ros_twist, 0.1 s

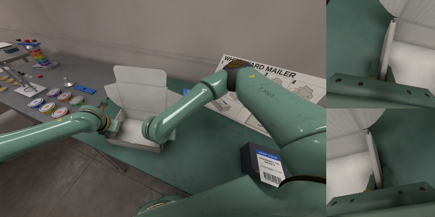R 392 -100 27, 35 -23 -91, -47 -88 4, 13. L 497 120 27, 39 -17 -91, -45 -89 -2, 13. Base. Head -16 48. Camera 145 -22 503, 64 -18 -74, -27 -96 0

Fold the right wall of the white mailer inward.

right_twist: {linear: {x: -0.002, y: -0.003, z: -0.037}, angular: {x: 0.00, y: 0.00, z: 0.00}}
right_gripper: {position: 0.013}
left_twist: {linear: {x: -0.001, y: 0.001, z: -0.031}, angular: {x: 0.00, y: 0.00, z: 0.00}}
left_gripper: {position: 0.013}
cmd_vel: {linear: {x: 0.000, y: 0.000}, angular: {z: 0.00}}
head: {pan: 0.00, tilt: 0.00}
